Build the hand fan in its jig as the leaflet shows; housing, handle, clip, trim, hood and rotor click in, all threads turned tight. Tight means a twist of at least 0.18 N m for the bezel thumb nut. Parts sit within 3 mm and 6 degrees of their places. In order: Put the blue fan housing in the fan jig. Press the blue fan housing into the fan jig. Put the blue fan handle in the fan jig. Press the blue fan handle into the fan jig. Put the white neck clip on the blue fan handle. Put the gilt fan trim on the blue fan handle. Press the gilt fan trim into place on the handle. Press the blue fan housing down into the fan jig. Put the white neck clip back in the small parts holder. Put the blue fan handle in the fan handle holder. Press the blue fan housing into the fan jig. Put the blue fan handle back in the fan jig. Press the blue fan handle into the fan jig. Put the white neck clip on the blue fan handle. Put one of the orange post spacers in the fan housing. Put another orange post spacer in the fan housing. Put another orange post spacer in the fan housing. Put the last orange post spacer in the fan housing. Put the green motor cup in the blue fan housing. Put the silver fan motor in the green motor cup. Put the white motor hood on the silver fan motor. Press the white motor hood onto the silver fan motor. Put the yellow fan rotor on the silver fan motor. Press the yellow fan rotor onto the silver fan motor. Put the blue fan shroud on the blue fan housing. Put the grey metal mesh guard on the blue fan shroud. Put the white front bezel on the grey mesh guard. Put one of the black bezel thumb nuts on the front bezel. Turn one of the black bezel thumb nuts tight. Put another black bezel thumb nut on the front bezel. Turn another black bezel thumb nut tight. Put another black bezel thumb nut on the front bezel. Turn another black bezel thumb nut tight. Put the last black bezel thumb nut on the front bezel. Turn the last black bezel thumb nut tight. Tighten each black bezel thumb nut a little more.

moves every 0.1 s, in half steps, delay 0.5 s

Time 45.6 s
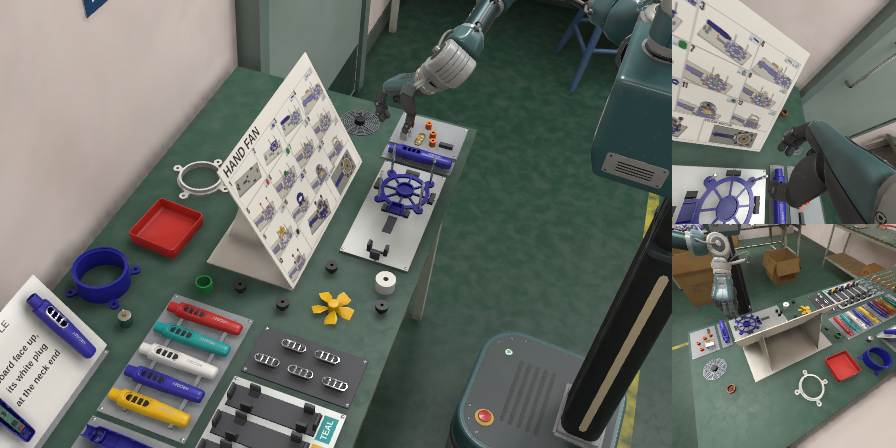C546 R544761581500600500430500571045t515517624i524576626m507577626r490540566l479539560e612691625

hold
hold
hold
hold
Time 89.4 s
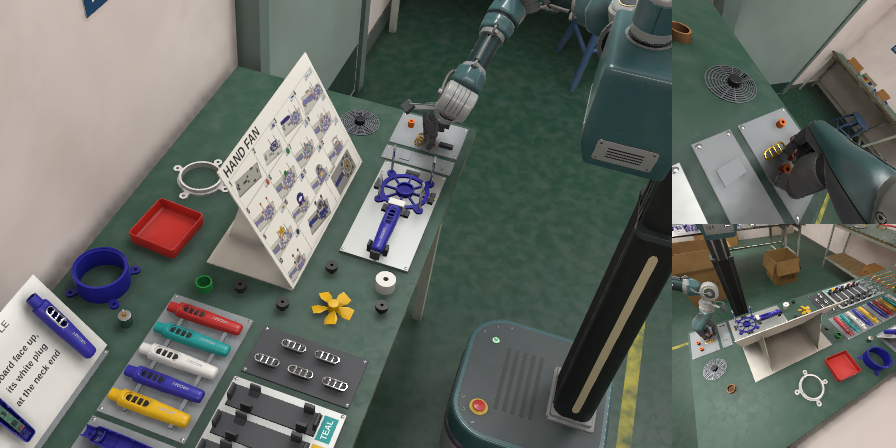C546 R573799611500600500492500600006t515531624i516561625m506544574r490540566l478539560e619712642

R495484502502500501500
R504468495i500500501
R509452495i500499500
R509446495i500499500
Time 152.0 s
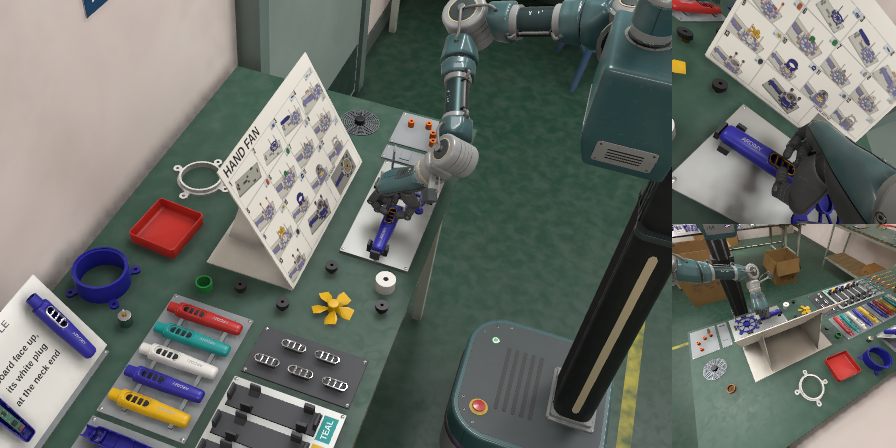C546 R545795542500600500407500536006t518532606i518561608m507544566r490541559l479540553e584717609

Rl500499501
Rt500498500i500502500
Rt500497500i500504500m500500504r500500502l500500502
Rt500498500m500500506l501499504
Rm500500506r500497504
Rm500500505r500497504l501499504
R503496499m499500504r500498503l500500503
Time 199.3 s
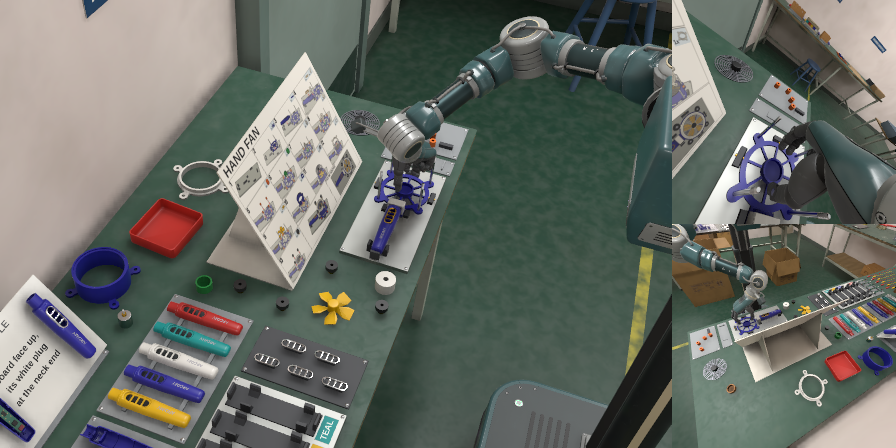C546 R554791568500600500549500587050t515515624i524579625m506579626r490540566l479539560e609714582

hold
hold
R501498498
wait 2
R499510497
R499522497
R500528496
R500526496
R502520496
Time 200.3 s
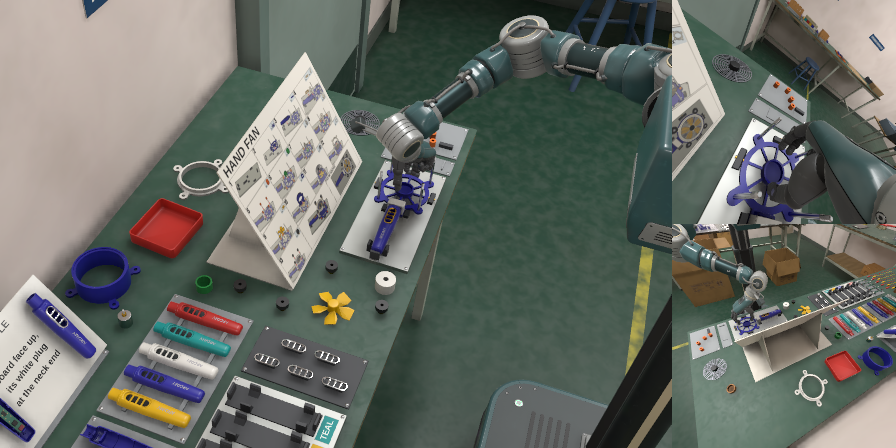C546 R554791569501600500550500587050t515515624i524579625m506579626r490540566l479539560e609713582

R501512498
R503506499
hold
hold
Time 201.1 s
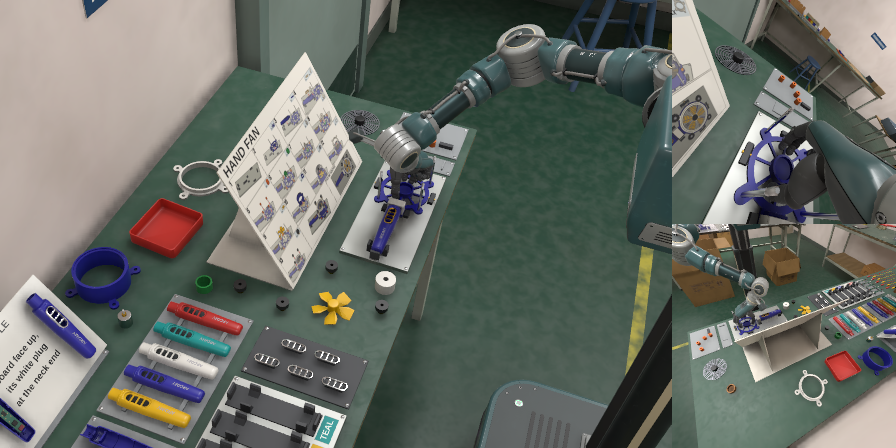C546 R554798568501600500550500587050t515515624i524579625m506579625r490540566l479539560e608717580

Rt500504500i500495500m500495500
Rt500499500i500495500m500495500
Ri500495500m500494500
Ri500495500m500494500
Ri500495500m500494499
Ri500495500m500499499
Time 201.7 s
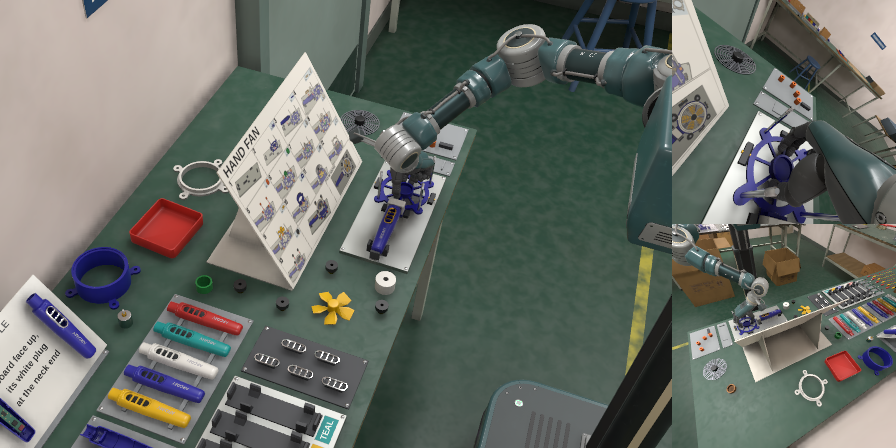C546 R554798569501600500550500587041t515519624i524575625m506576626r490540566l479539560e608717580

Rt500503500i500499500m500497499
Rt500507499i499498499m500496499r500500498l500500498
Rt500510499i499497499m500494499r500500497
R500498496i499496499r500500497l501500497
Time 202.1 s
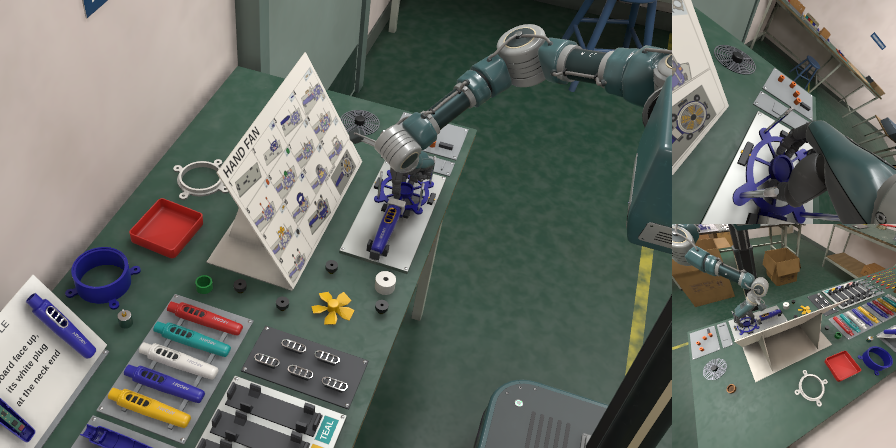C546 R554798569501600500550500587037t515518624i524568625m506572626r490540566l479539560e608717580

R499494497i500495499m500493498r500500497
R499490497m501492498r500500497l501500498
R501490498i499494499r500500497l500500498
Rm501493498r500500497l500500498
hold
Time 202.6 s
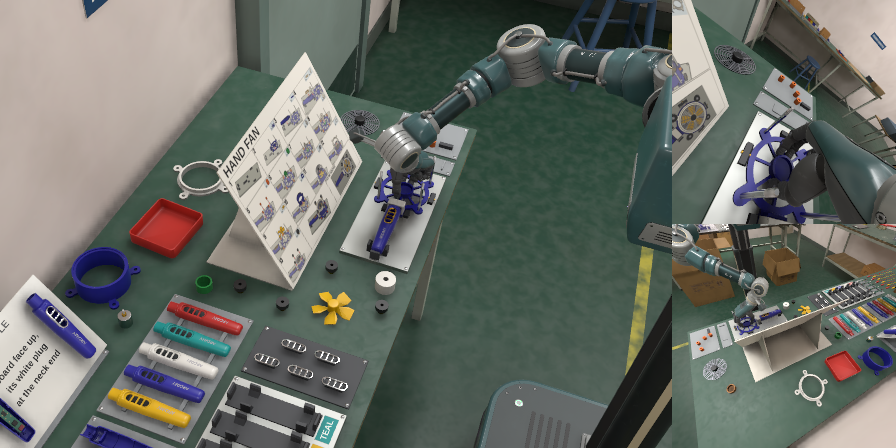C546 R554798569501600500550500587034t515520624i524567625m506572626r490540564l479540558e608717580

Rm500493498r500501497l500501498
hold
hold
R499494497t501512497i499493498m500491497r499501498l500501498
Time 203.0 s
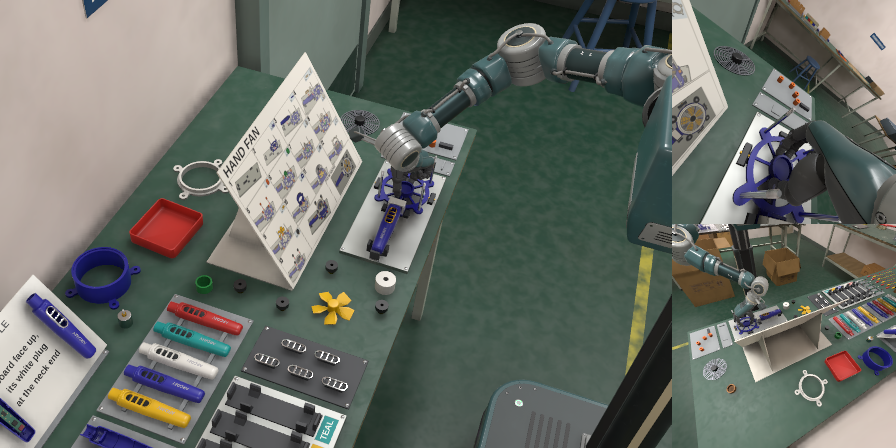C546 R554797569501600500550500587034t515520625i524567626m506571626r490540561l479540555e608717580

R499492497498500499500t501514497m500490497
R499492497
R499494497497500497500i499493498r500502499
R499494497
R499494497t500514497
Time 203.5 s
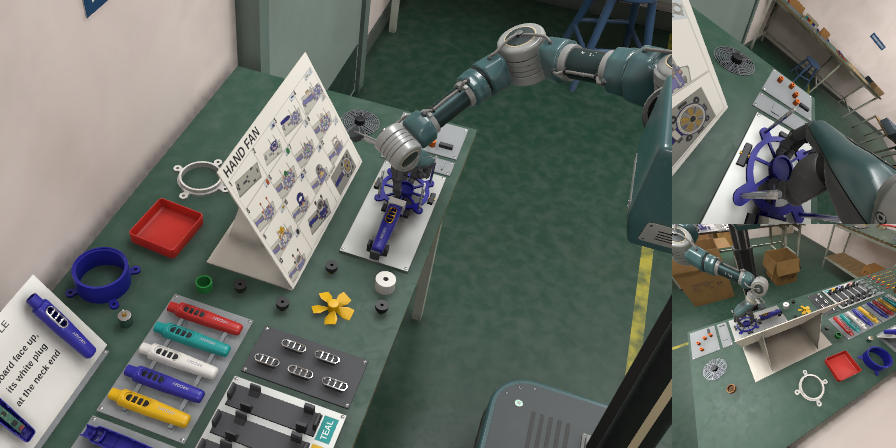C546 R554797569501600500550500587034t515520625i524567626m506571626r490541558l479541553e608717580

hold
hold
hold
hold
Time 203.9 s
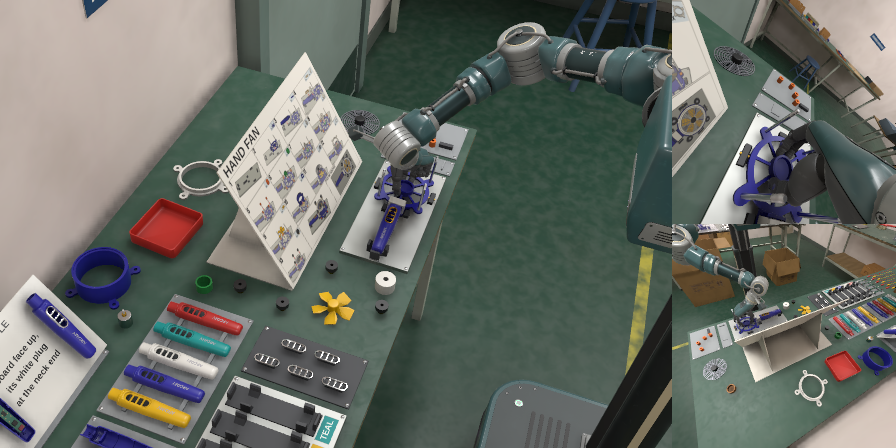C546 R554796569502600499550500587033t516521624i524566625m506571626r490542556l478541551e608716580

hold
R502498496498500499500
R501498498497500497500
R501498498497502497500
R501498498496502498500
R501498498496500498500
R501498498497500497500
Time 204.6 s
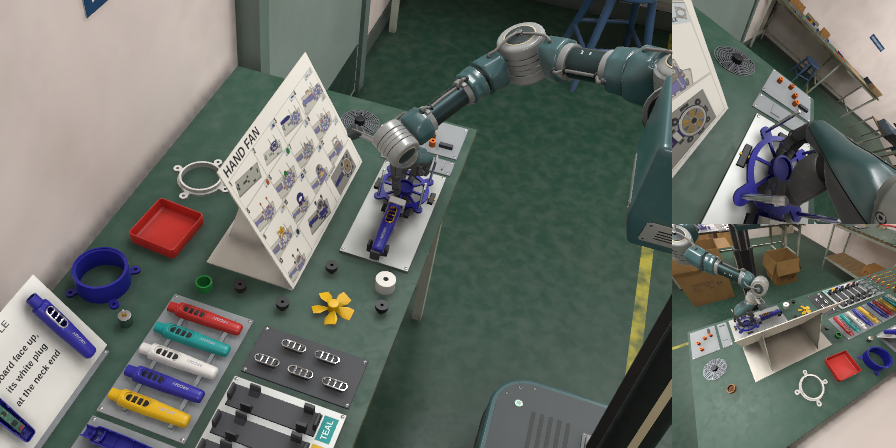C546 R554796569503600499550500587032t516521624i524566625m506571626r490543556l478541551e608716580

R502498496497500497500
R502500496496500498500
R501500498496500498500t499514497m500490496
R501498498497500497500
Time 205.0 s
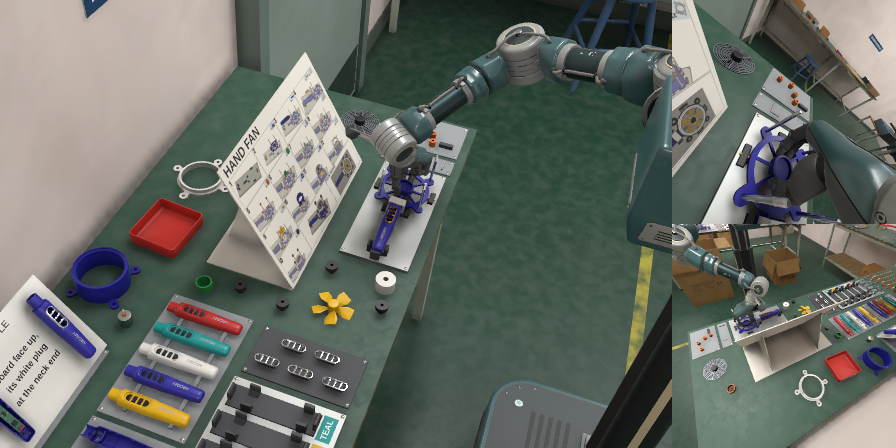C546 R554796569505600497551501586032t516521624i524566625m506571626r490543556l478541551e607716580

R501498498497500497500
R501500498
R502504496498500499500
R502506496
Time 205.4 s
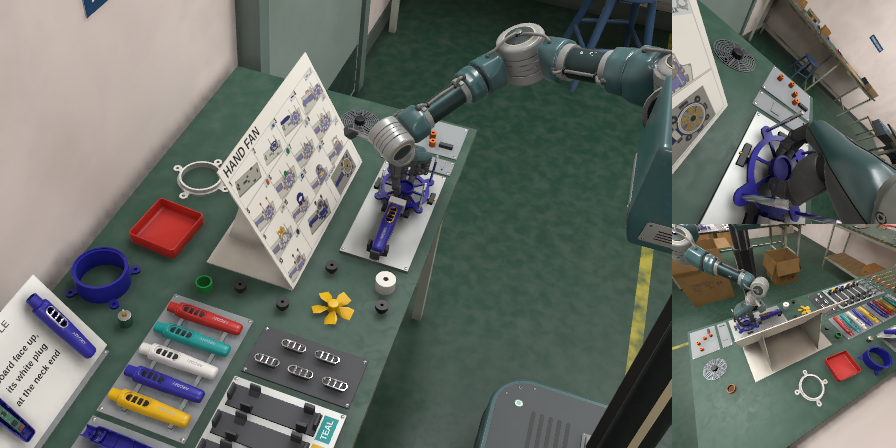C546 R554796569507600494551501586032t516521624i524566625m506571626r490543556l478541551e607716580

hold
hold
hold
Ri499495499
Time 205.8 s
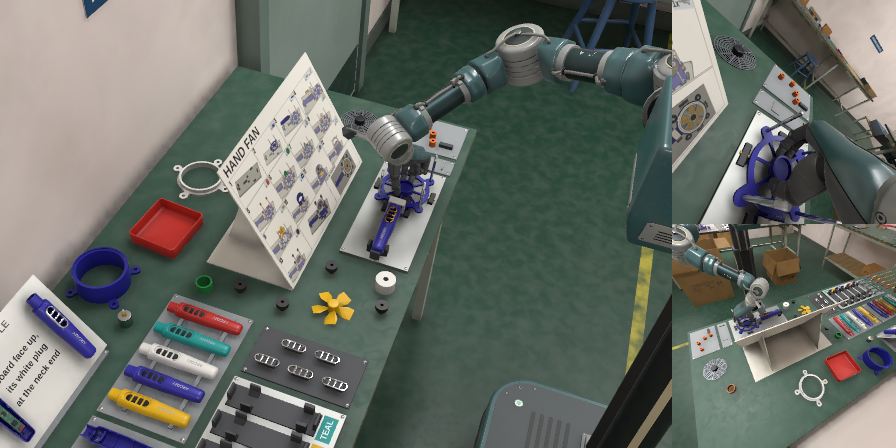C546 R554796569509599493551502586032t516521624i524565625m506570625r490543556l478541551e607716579

hold
hold
R501500498
R501500498498502499500
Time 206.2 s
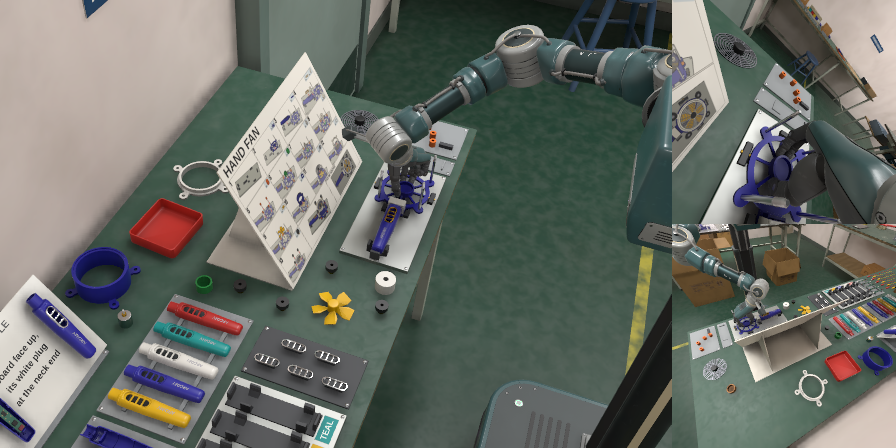C546 R554797569509599492551502586032t516521624i524565625m506570625r490543556l478541551e607717579

R501500498t498512498i499495499m500491497
R501500498t498509498i500497499m500492497
hold
Rt499510498
Rm500492498
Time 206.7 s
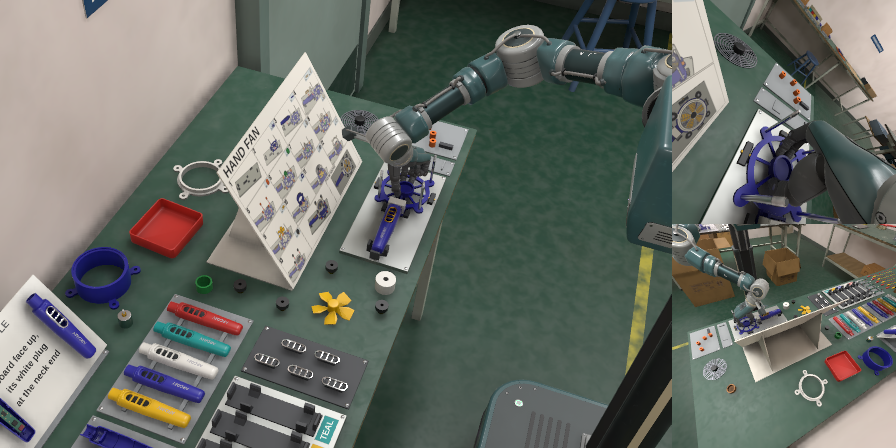C546 R554797569509599492551502586033t515521624i524566625m506570625r490543556l478541551e607717579

hold
hold
hold
R502498496500502500500
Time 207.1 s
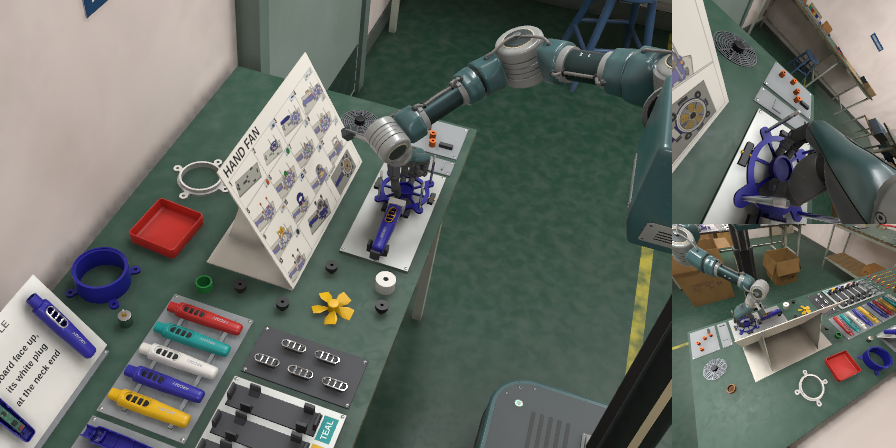C546 R554797569509599491552503586033t514520624i524566625m506570625r490543556l478541551e607717579

hold
Rt501510498
R501498498
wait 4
Rt500505500i500499500m500496499
Rt500501500i500500501m500499500
Rt500499500i500501500m500501500
Rt500499500i500502500m500502500
Rt500498500i500502500m500502500
Rt500497500i500503500m500503500
Ri500508500m500505500r500498504l500499502
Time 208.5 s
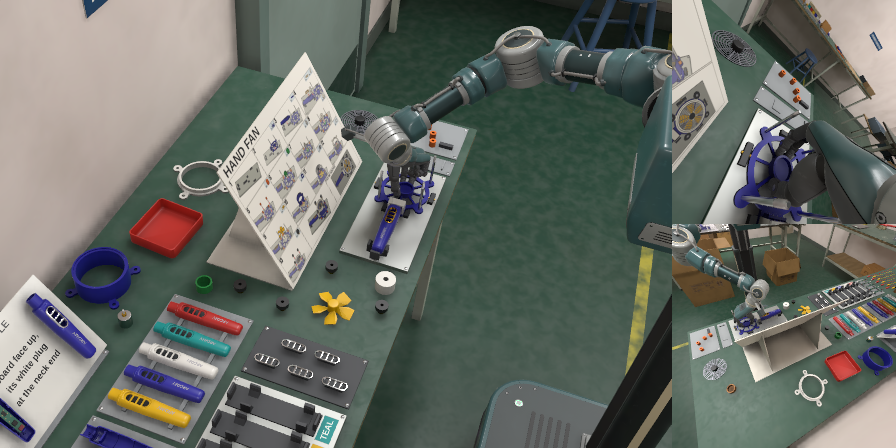C546 R554797569509599491552502585034t515520624i525566625m506571626r490543556l478541551e607717579

Rt500499500i499507500m500503500r500499504l500498505
Rt500501500m500501499r500498507l500499504
hold
Ri500501500r500500503l501500502
Rr500500502
Rr500500502l500500502
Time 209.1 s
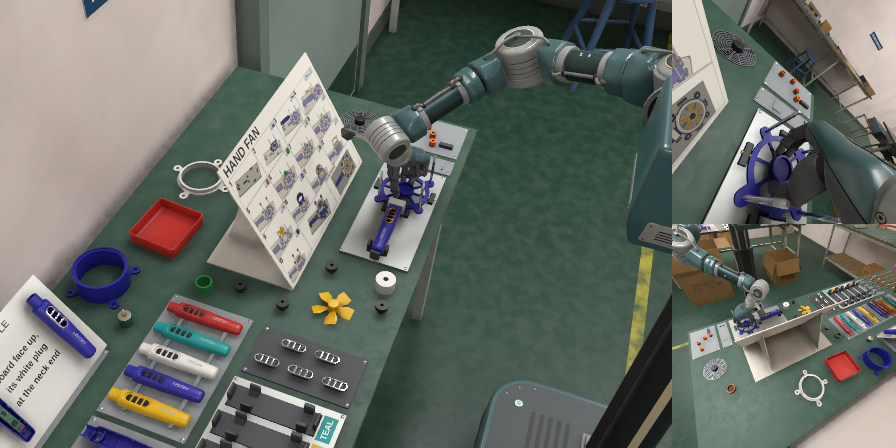C546 R554797569509599491552503585042t515516625i525571626m506575626r490542557l478541552e607717579

Rl500500502
Rr500500502
R503496497501500503500e498490504
R503488497506498507500e501488507
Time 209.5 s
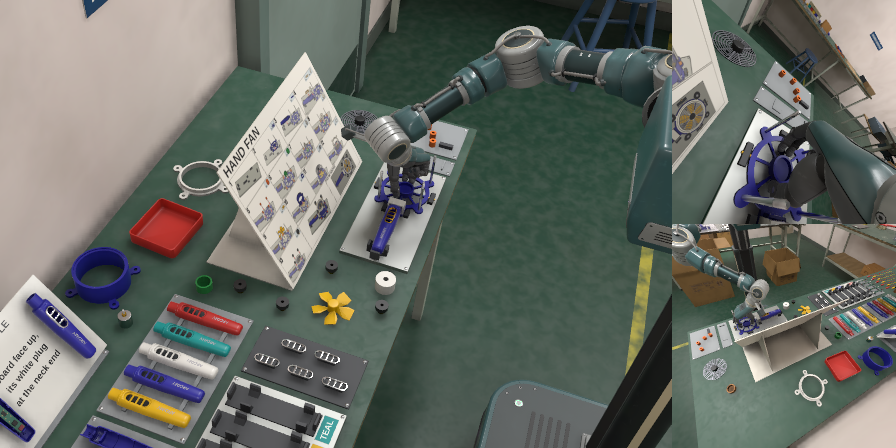C546 R554797569509599491553503585044t515517624i524576626m506576625r490541564l479540557e607717579

R502482496509498510500l500499501
R502480496511498511500
R503482497509498510500
R503486497508498508500
R502492496505498504500
Rl501500500
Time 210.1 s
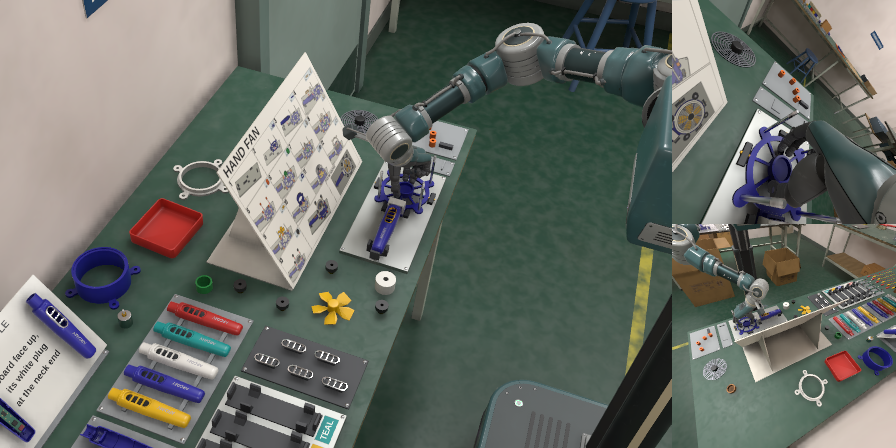C546 R554797569507599493552502585044t515517625i524576626m506576625r490541566l478540559e607716580

R501498498
hold
hold
Rt500506500i500494500m500495500
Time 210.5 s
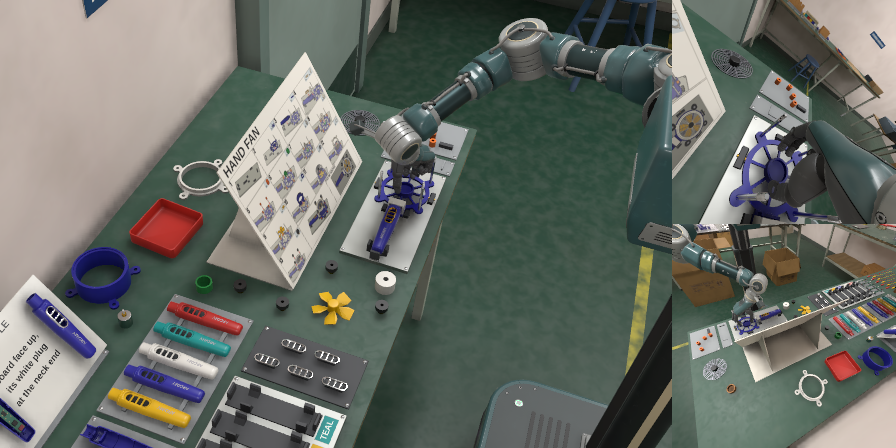C546 R554793569501600499551501586044t515517625i524576626m506576625r490541566l478539560e609714581

Rt500512500i500488500m500489500
Rt500512500i500488500m500488500
Rt500503500i500498500m500499500
Rt500507498i499496499m500497499r500500498l500500499
Rt500502500i500498500m500497500r500499500l500501500
Rt500504499i500496499m500496499r500500499
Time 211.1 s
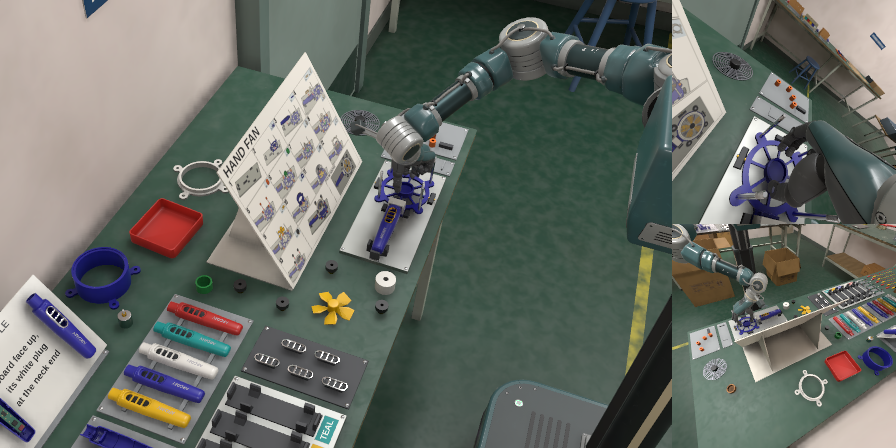C546 R554793569500600500550500587042t515518625i524575626m506575625r490541566l479539560e609714582

Rt501507498i500495499m500496499r500500497l500500498
Rt500499500i500499500m500500501r500500501l500499500
Rt500503500i500498500m500499500r499500500l500500499
R504502495t499496502i500502501m500501501r500500502l500500501
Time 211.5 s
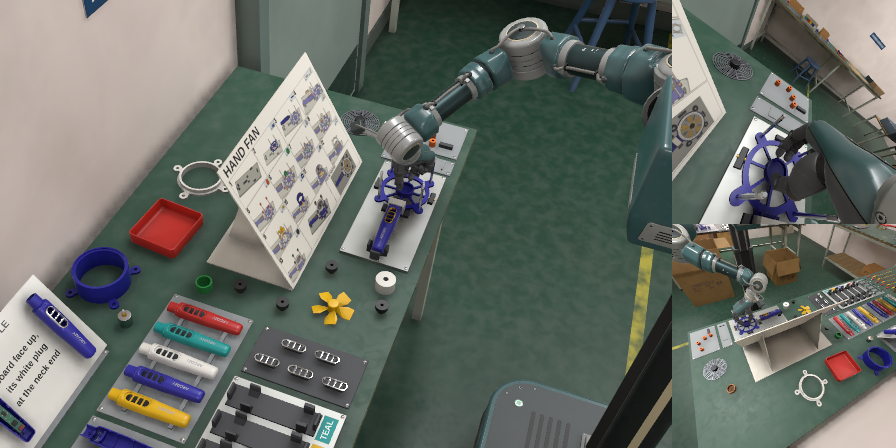C546 R554793569500600500550500587023t515529624i524566625m506567625r490541566l479539559e609714582

R508506490
R508508490
R505508493t500499500i500501500
R502506496
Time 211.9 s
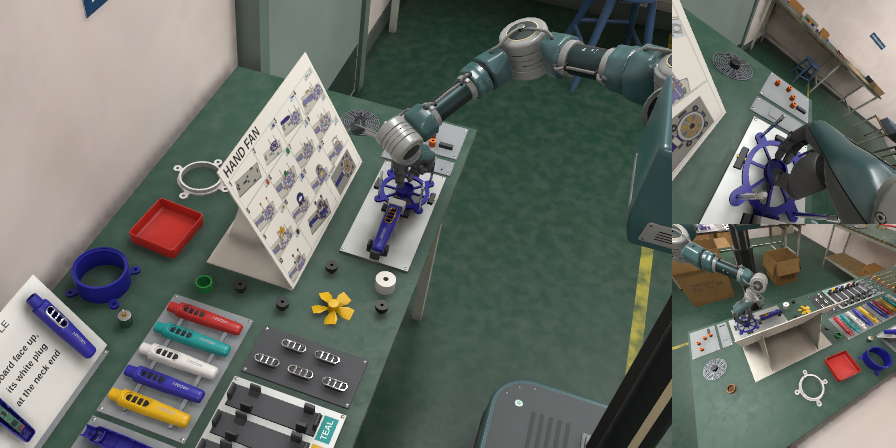C546 R554793569500600500550500587013t516534623i524561625m506563625r490540565l479539559e609714582

hold
hold
hold
hold
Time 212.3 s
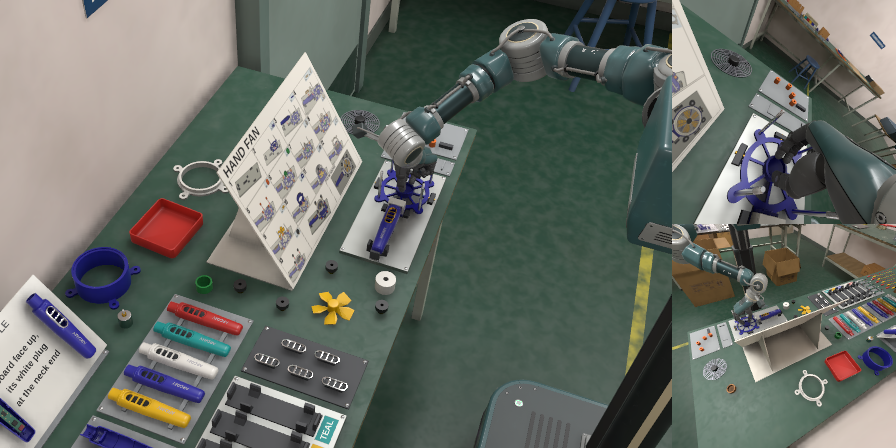C546 R555794568500600500550500586017t515531625i524562626m506563625r490540566l479539559e609715581

R501502498500502500500t500499500
hold
R501502498500504500500
hold
Ri500501500
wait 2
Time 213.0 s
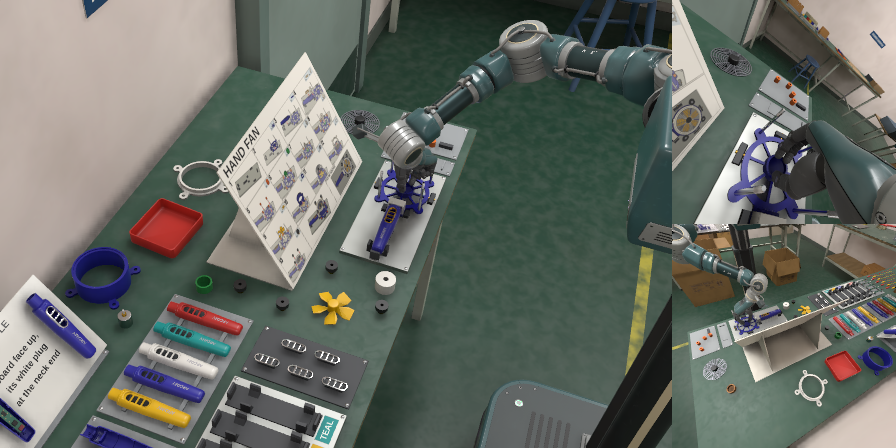C546 R555795568500600500551500586017t515531624i524562625m506563625r490540566l479539559e609716581

Rt501499500
Rm500499500
hold
Rt502499501
Rt502500501
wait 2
Rm500501500
R501502498503502499500
Rt501498500
R501502498500502500500
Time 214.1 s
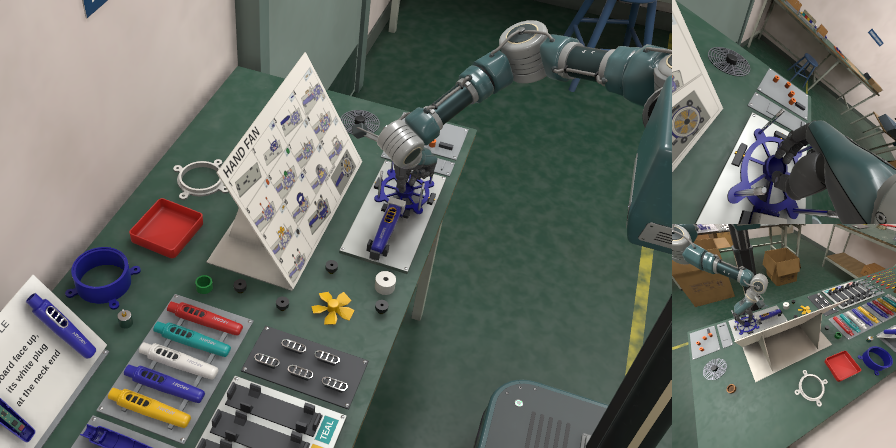C546 R555795568500600500552500585017t515531624i524563625m506562625r490540566l479539559e609716581

hold
hold
Rt502498501
hold
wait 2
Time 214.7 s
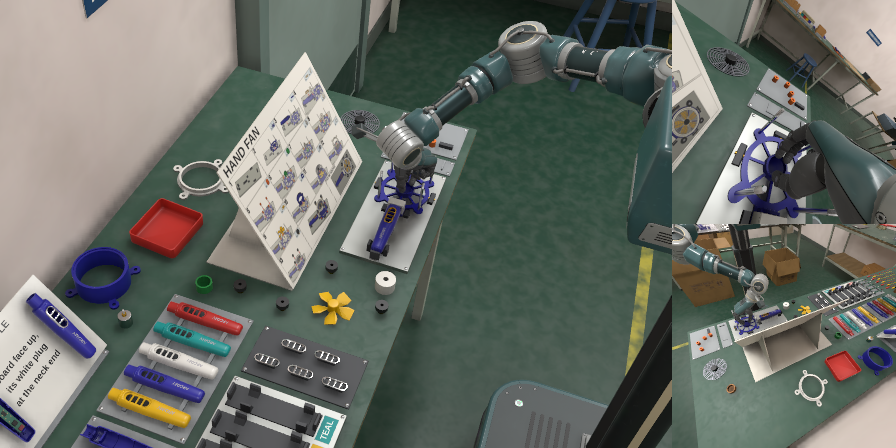C546 R555795568500600500553500585017t515531624i524563625m506563625r490540566l479539559e608716581

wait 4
Rt502498500
hold
hold
hold
R502502496
R502504496
R502504496500498500500i500499500
R502506496t501498501
hold
hold
hold
Ri500499500
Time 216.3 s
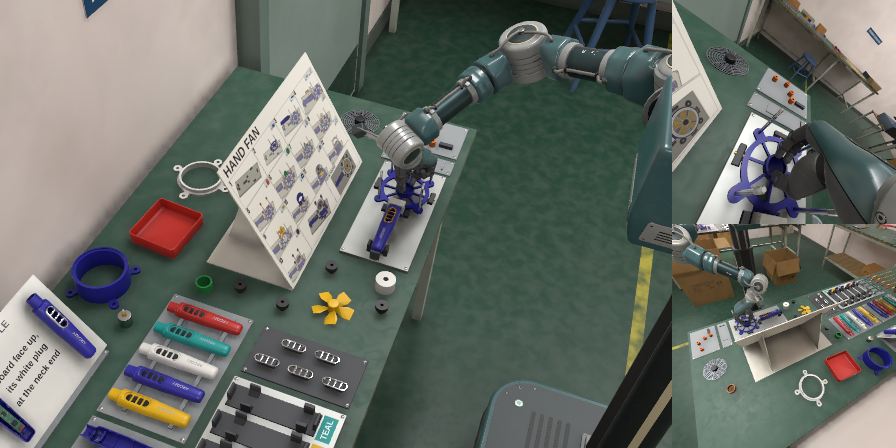C546 R555795568500600500553500585017t516531624i524563625m506563625r490540566l479539559e609716581

R502508496t500498500
R502510496
hold
R502510496
Rt499498501
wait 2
R502512496
R502514496
hold
R503516497
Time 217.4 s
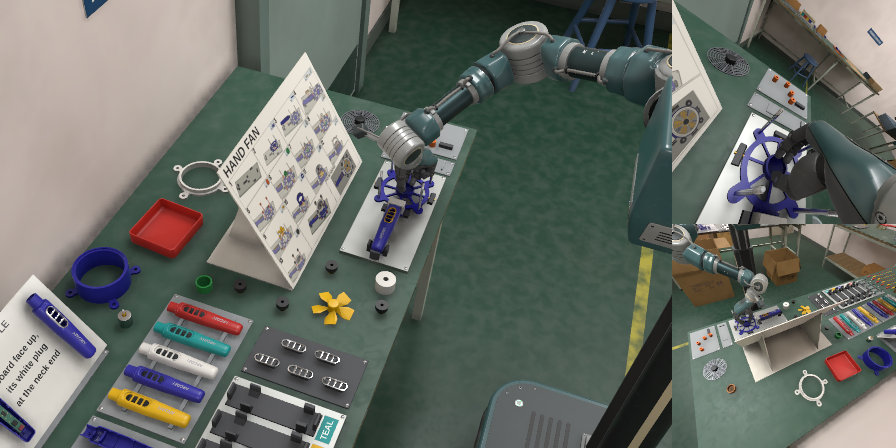C546 R555795568500600500552500585017t516531624i524563625m506563625r490540566l479539559e609716581

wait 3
R502516494501500498500t499498500
R502518494
hold
R504520495t499498501
Rm500500501
hold
R504520495499502497500
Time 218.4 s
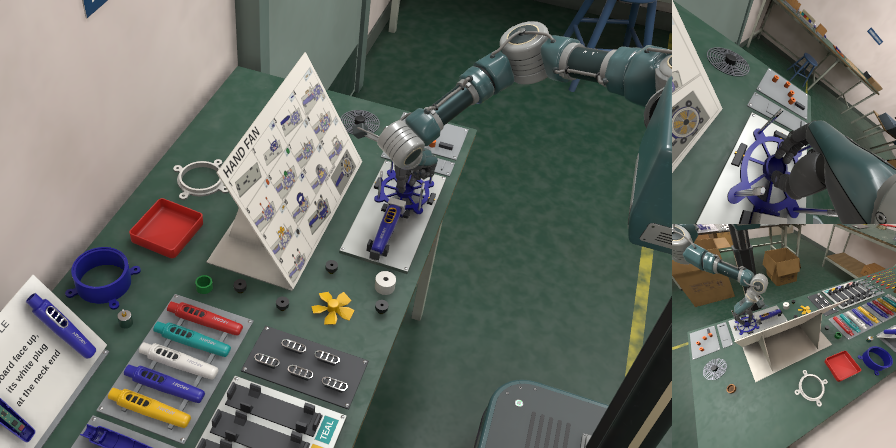C546 R555795568499600500553500585017t515531624i524563625m506563625r490540566l479539559e609716581

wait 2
R504522495
hold
R504524495
hold
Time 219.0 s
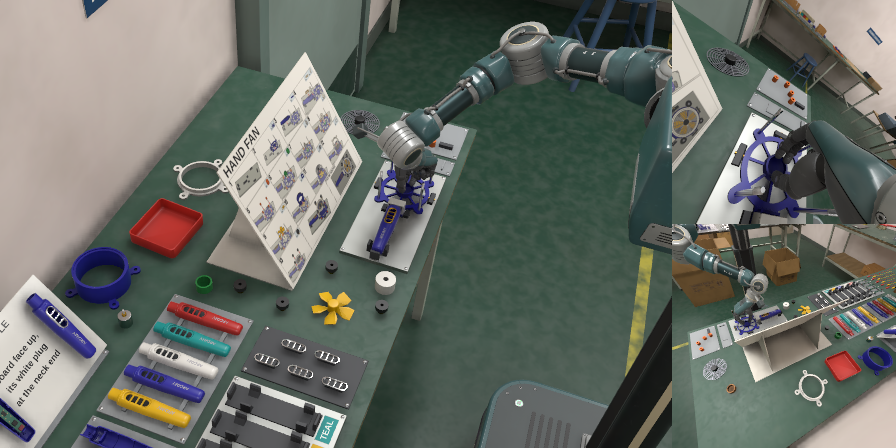C546 R555795568499600500553500585017t515531624i524563625m506563625r490540566l479539559e608716581

hold
R504524495
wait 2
R503518497
R503512499
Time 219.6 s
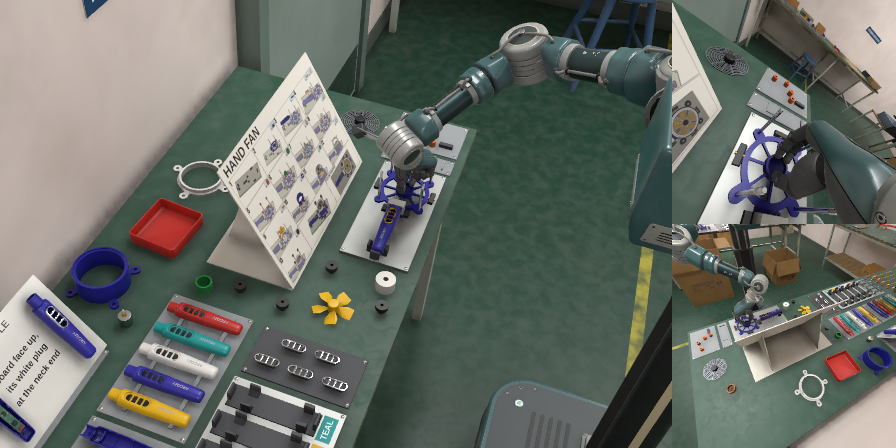C546 R555795567499600500554500584017t515531624i524563625m506563625r490540566l479539559e608717580

R503508499m499499500
R503504499t500497500
R503504499
Ri500501500
R502502496500502500500t501501500m501501500
Rt501502500
Ri501502501
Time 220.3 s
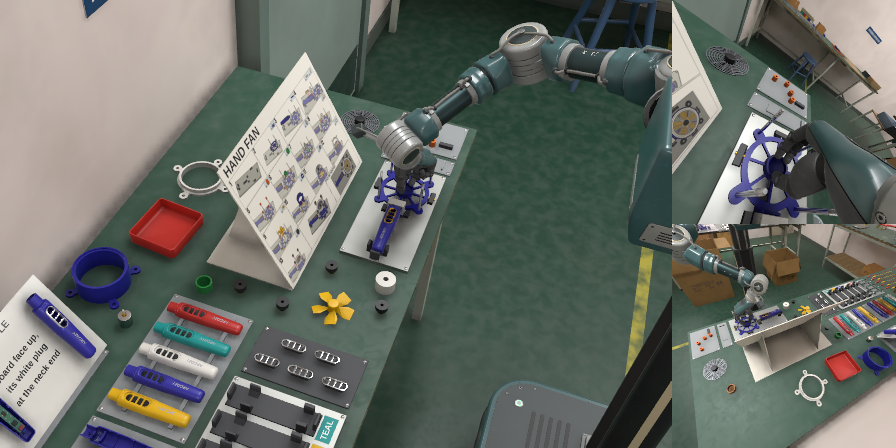C546 R555795568500600500554500584017t514531625i524562625m506563625r490540566l479539559e608716581

Rt500502500
hold
R503504499i500502500
hold
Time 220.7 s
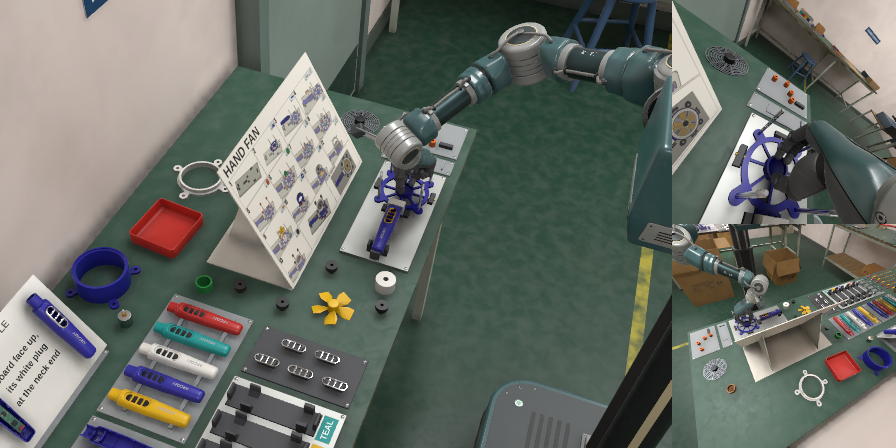C546 R555795568500600500554500584018t515529625i524562625m506562625r490540566l479539559e608717581

R503504499500502500500i500502500
hold
R504504500
R504504500500502500500
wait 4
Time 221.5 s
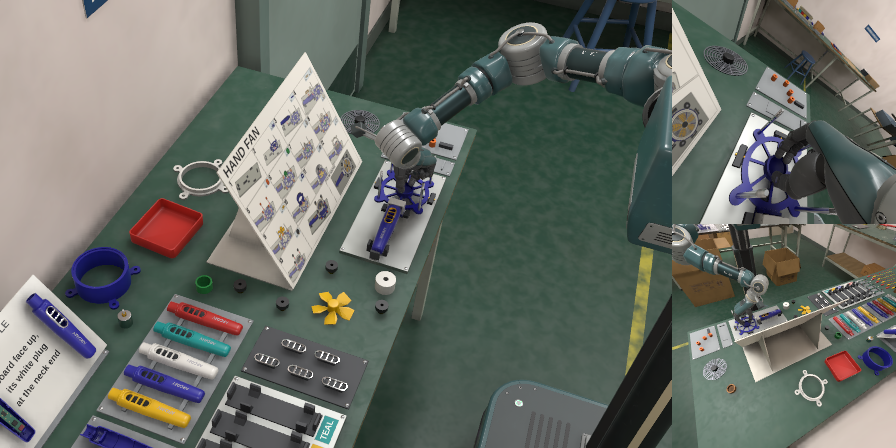C546 R555795568500600500555500584017t515531625i524563625m506563625r490540566l479539559e608717581

Rt501501499i500501501
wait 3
R502496496501496498500t500496500i500505500m500504500
R502490496501490498500t500490501i500512500m500509500
R501486498500490500500t500485501i500517500m500514500
R503488499499492502500i500511500e501486507
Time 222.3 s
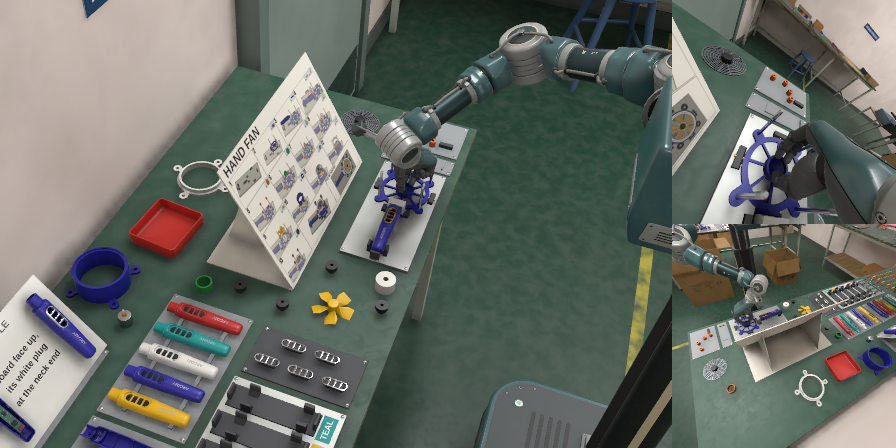C546 R555795568500600500556500583016t515531624i524562625m506563625r490540566l479539559e609717581

R501492498
R501496498
Ri500499500m500501500
hold
hold
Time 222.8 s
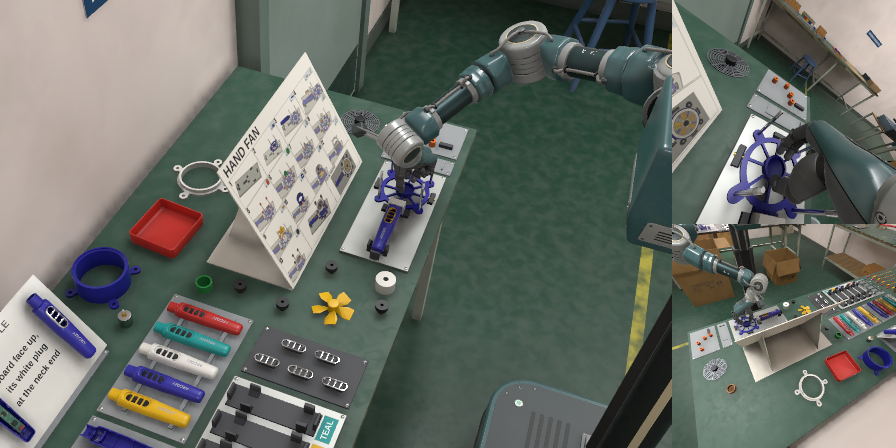C546 R555794568500600500552500586035t515523624i524573626m506571625r490540566l479539559e609716581

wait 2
R501502498
R496512500
R491522501
R494522500
R498516499
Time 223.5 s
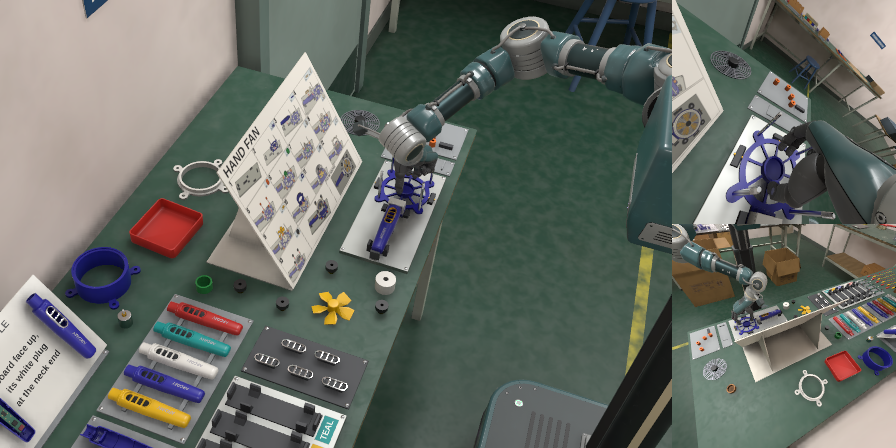C546 R555793568500600500550500587047t515516625i524578626m506578625r490540566l479539559e609714582

R501508498
hold
hold
Rt500506500i500495500m500496501
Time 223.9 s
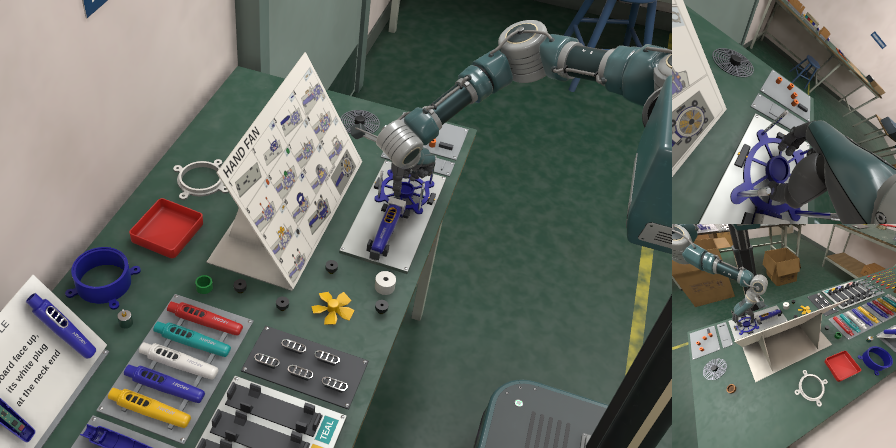C546 R554796569500600500550500586047t515516625i524578626m506578625r490540566l479539559e608715581

R501502498500500500500
Ri500494500
Rt500505500i500494500m500495500
Rt499500500i500494500
Ri500494500m500495500
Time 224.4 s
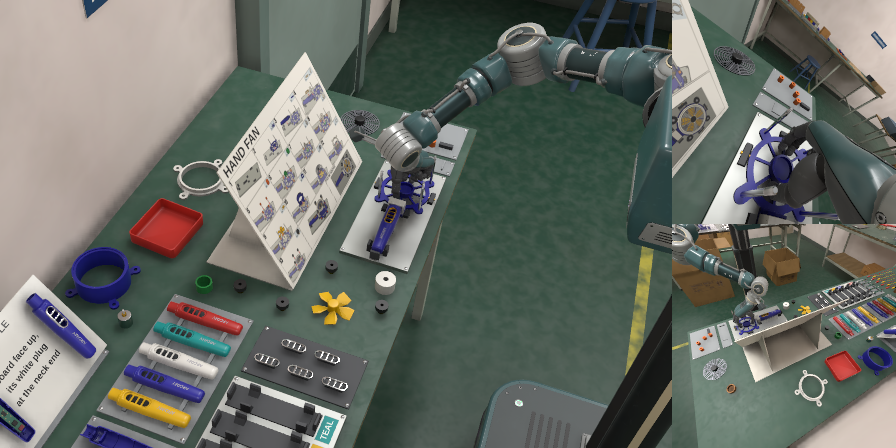C546 R554797569500600500550500586047t515516625i524578626m506578625r490540566l479539559e608717580

Ri500494500m500495500
Ri500499500m500495500
Rm500495500
Rm500495500
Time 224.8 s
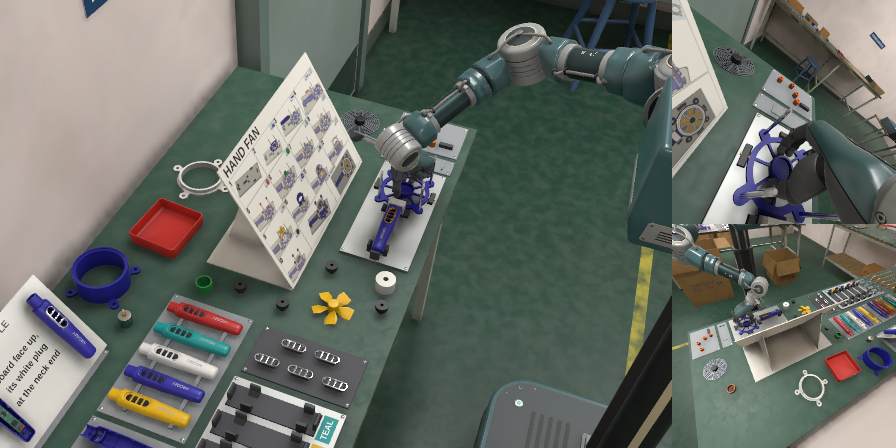C546 R554797569500600500550499586038t515520625i524571626m506576625r490540566l479539559e608717580

Rm500495500
Rm500495500
Rt501510499i499495499m500497499r500500499
Rt501518497i499491498m500493498r500500497l500500498
